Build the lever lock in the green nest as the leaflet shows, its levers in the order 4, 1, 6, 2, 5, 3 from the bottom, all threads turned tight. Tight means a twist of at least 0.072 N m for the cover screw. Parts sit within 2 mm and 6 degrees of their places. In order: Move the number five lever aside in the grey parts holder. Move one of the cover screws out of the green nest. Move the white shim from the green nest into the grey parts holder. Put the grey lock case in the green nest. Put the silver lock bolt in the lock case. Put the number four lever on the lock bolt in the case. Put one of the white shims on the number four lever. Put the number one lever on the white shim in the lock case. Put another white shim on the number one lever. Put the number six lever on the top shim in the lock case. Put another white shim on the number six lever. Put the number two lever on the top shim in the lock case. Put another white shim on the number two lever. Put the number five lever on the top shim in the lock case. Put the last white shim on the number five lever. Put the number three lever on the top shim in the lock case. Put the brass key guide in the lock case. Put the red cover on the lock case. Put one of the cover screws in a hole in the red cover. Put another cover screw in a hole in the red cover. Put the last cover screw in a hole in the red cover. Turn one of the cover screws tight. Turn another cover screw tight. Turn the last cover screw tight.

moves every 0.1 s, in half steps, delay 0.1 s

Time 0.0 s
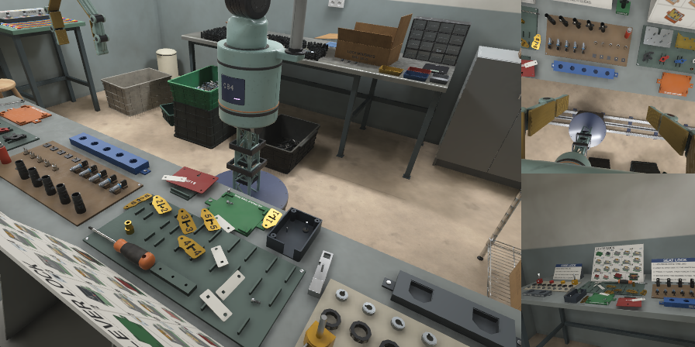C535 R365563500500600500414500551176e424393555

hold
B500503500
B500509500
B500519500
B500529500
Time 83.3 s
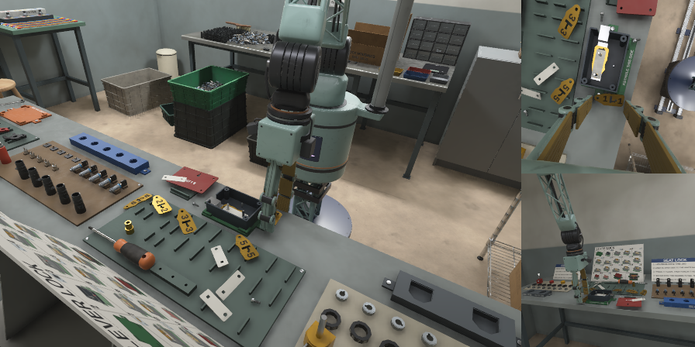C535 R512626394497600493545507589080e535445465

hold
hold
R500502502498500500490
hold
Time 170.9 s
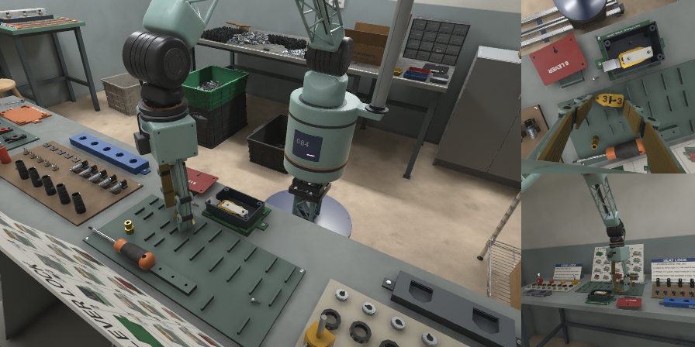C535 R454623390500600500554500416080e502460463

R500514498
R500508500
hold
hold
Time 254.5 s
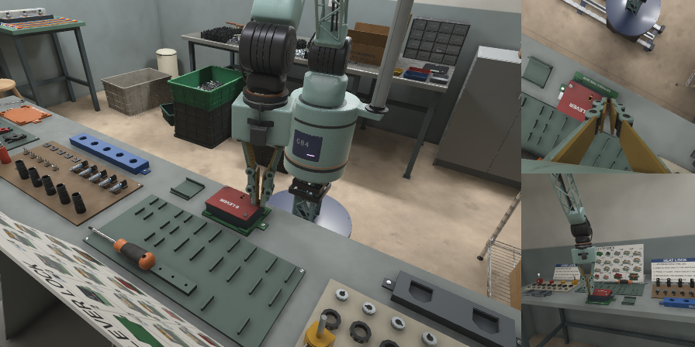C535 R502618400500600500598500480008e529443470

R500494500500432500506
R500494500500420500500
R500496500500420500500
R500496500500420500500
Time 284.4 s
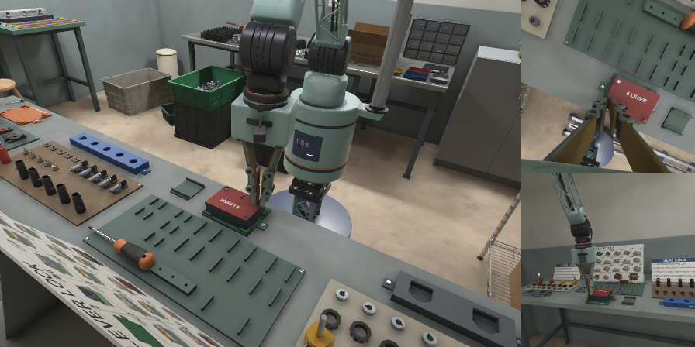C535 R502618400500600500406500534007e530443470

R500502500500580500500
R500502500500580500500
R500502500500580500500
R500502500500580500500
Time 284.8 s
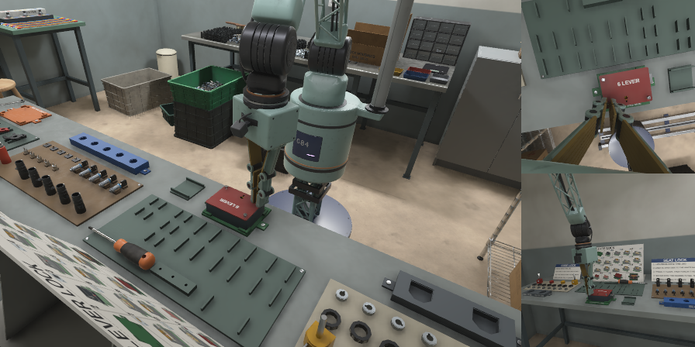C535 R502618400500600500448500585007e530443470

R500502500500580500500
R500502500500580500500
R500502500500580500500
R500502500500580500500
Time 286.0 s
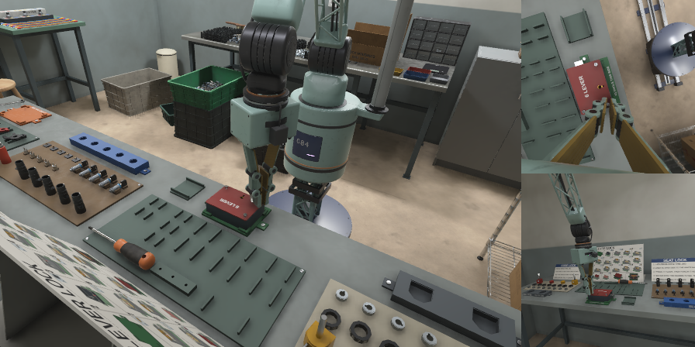C535 R502618400500600500583500556008e530443470

hold
R500502500500528500500
R500502500500556500500
R500502500500568500500
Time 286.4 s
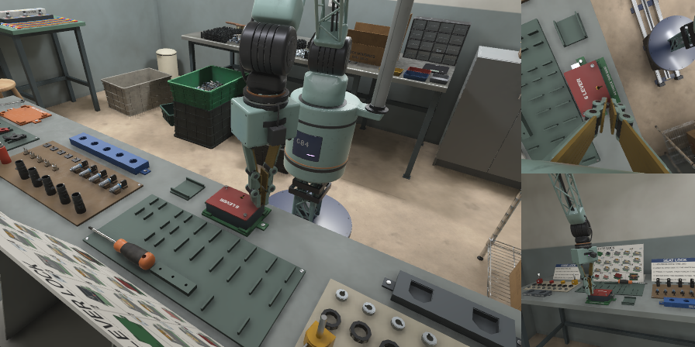C535 R502618400500600500593500537008e530443470

R500502500500570500500
R500502502500570500500
R500502502500566500500
R500502500500542500500
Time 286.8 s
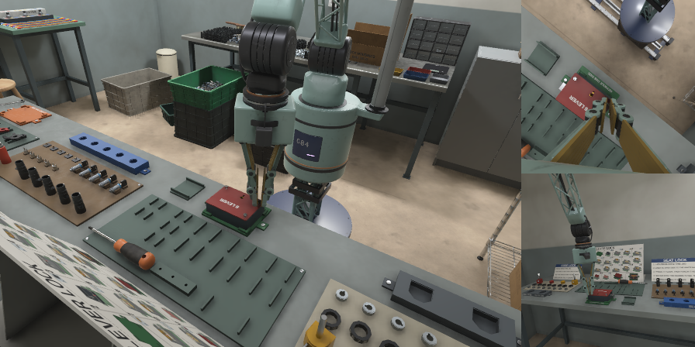C535 R502618400500600500599500487007e530443470

hold
hold
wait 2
R500502500498500500510
hold
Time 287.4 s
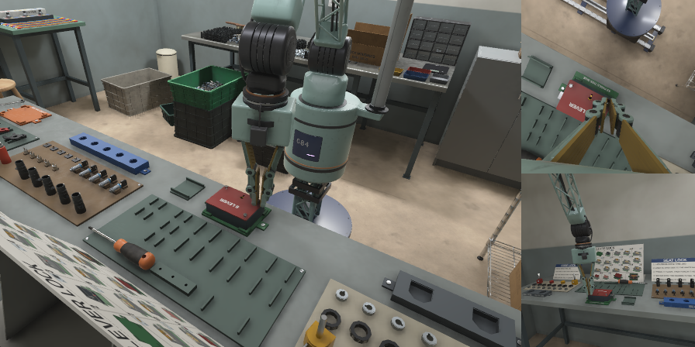C535 R502618400500600500598500480007e529443470

R500502500500498500500
hold
hold
hold
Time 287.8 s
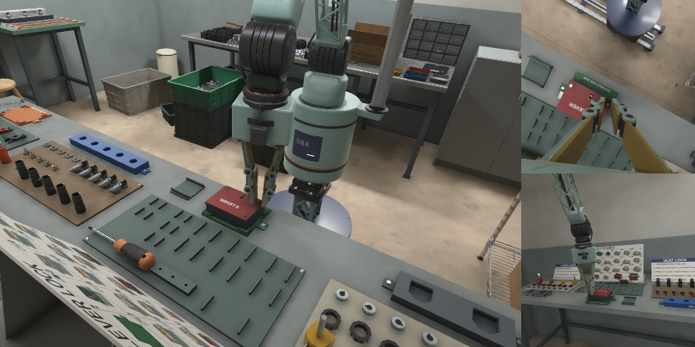C535 R502618400500600500598500481017e530443470

hold
hold
R500490500
R500478500500496500497
R500474498500484500500
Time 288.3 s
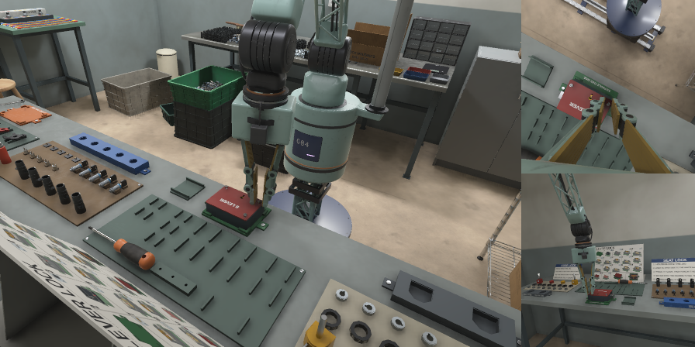C535 R502616400500600500598500482018e530442472

R498480496500470500500
R496490496500450500500
R496496496500432500500
R497500494500424500500
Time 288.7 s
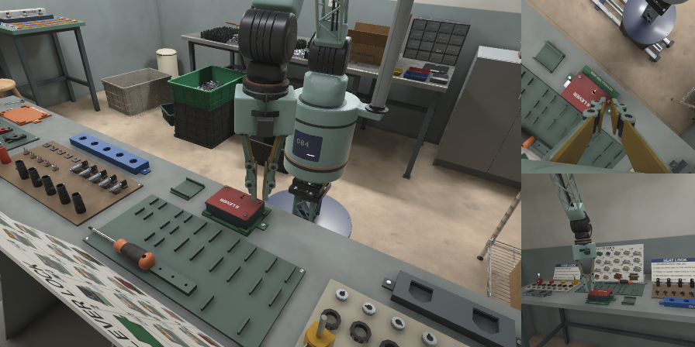C535 R502613399500600500599500517014e530441473

R497500494500422500500
R495500493500422500500
R495500493500424500503
R497500494500424500500
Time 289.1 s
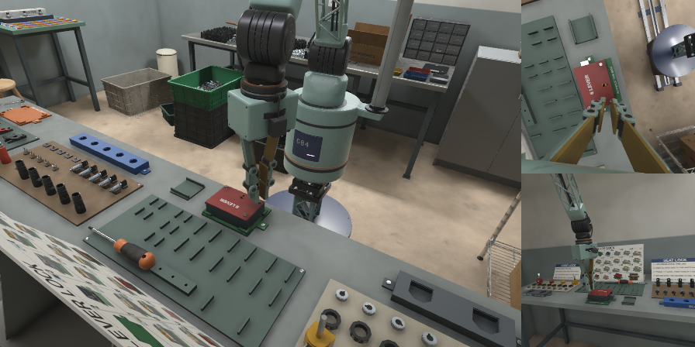C535 R501613397500600500573500569014e530441472

R497500494500422500500
R497500494500422500500
R496500496500422500500
R496500496500422500500
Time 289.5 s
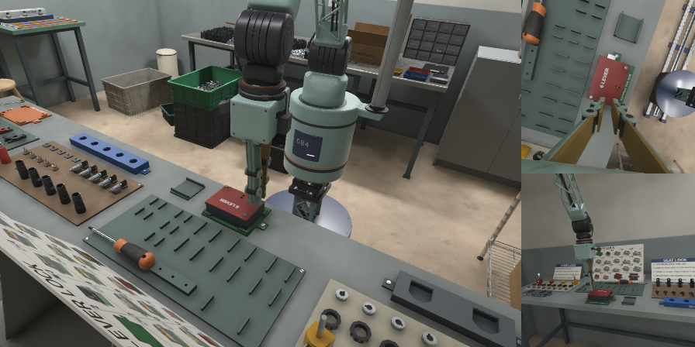C535 R500613396500600500522500597017e530442471

R495502493500422500500
R495500493500424500500
R497500494500424500500
R497500494498422500500
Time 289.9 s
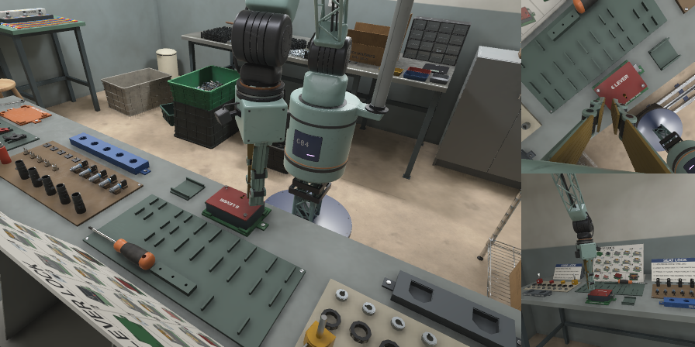C535 R499613395500600500465500594017e529443470

R497500494498422500500
R496500496500422500500
R497500494500424500500
R495502493500424500500
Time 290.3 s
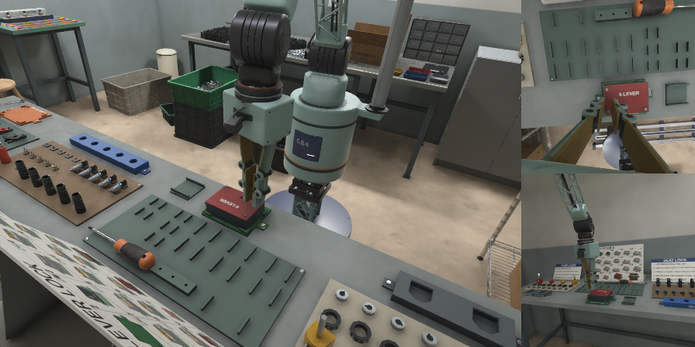C535 R498613394500600500419500558017e529443470

R495500493500422500500
R497500494500422500500
R497500494500422500500
R497500494500422500500
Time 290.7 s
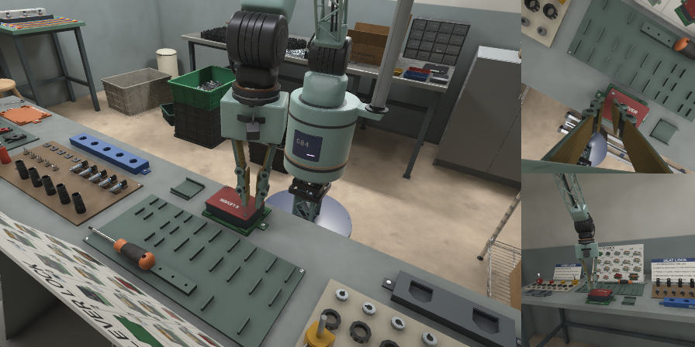C535 R497613392500600500401500511017e528444469

R497500494498422500500
R496500496498424500500
R496500496500424502500
R497500494500422502500
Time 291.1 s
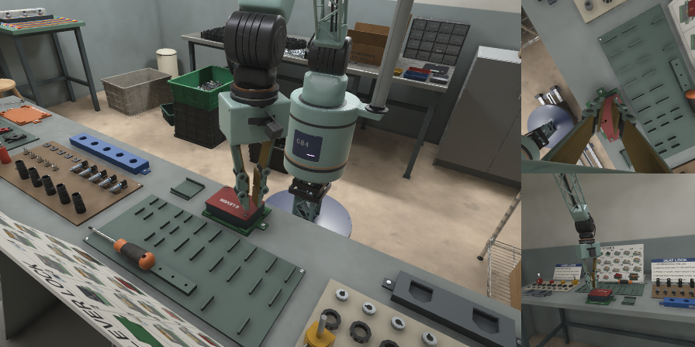C535 R497613391500600500411500454017e528444468

R497500494500422500500
R495500493500422500500
R495500493500422500500
R497500494500422500500
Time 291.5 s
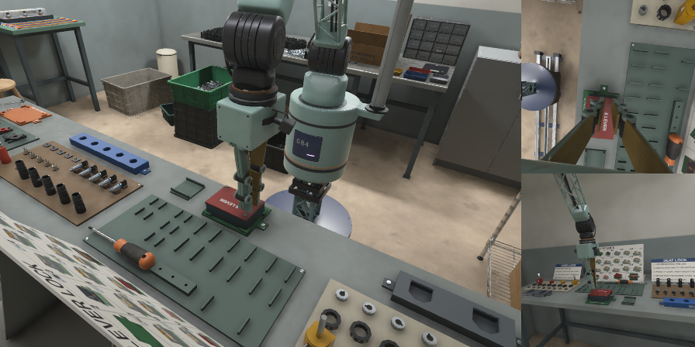C535 R496613390500600500458500409017e527445467

R497500494500424500500
R497500494500424500500
R497500494500422500500
R497502494500422500500
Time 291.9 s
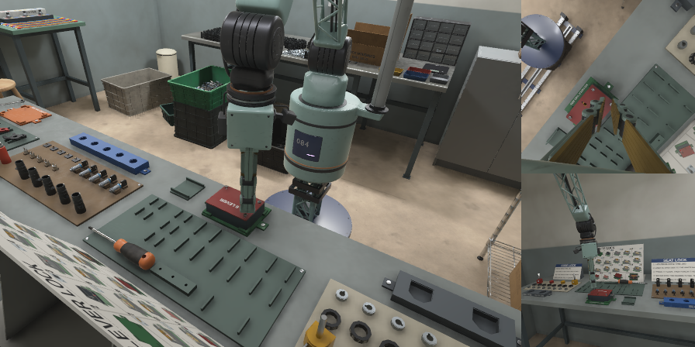C535 R495613388500600500508500400017e527446467

R497500494498424500500
R497498494498424500500
R495498493500426500500
R497502494500438500500
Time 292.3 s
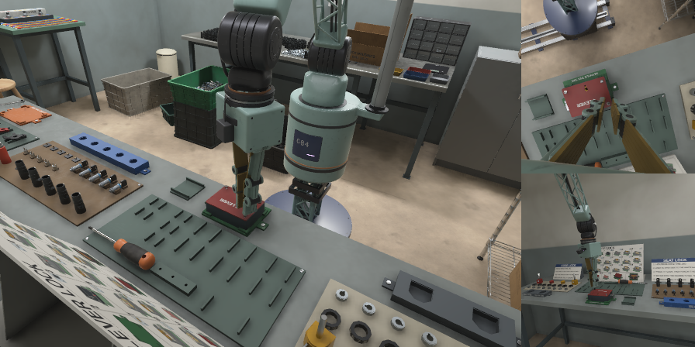C535 R494613387500600500566500425017e526447466

R498504498500454500500
R500506500500472500500
R500510498500488500500
R498512498500496500500
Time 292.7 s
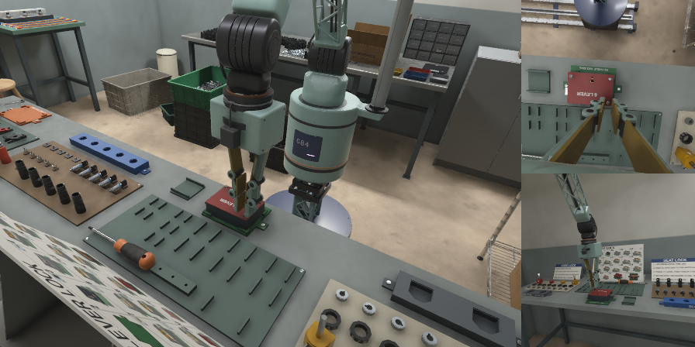C535 R494614386500600500582500443017e526448465

R500512500
hold
hold
hold
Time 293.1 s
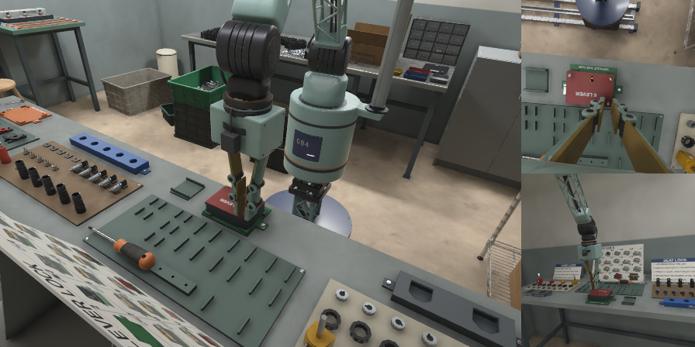C535 R494616386500600500583500444017e526448464

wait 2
R500504500500500500497
R500506500
R500508500
R500506502
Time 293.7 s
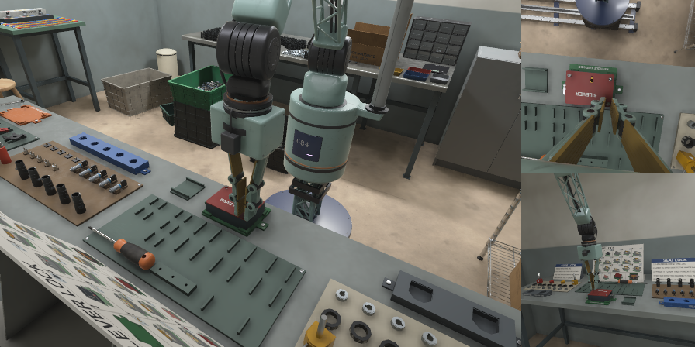C535 R494617386500600500583500444014e525449464

R500506502
R500504500498506500486
R500502500500534500500
R500500500500566500500
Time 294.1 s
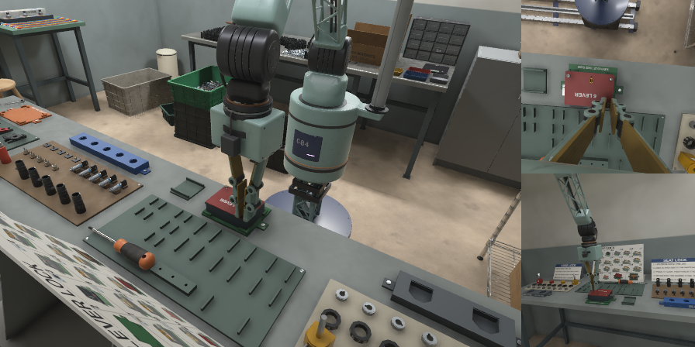C535 R494618387500600500580500440008e525449463

R500500500500580500500
R500500500500582500500
R500500500500584500500
R500500500500582500500
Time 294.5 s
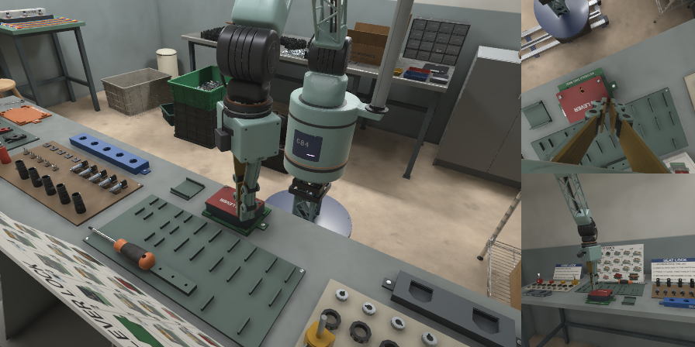C535 R494618387500600500532500405008e525449463

R500500500500582500500
R500500500500582500500
R500500500500582500500
R500500500500584500500
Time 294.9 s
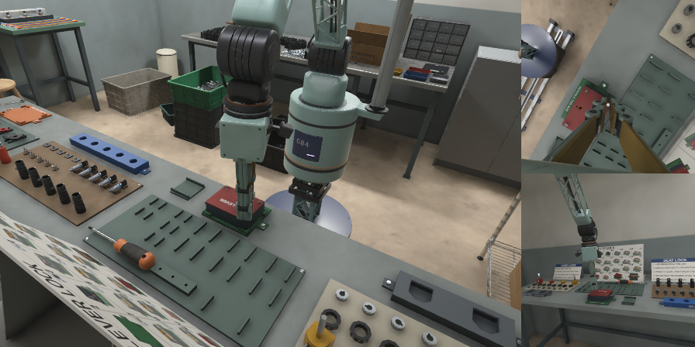C535 R494618387500600500471500404008e525449464

R500500500500582500500
R500500500500582500500
R500500500500582500500
R500500500500582500500
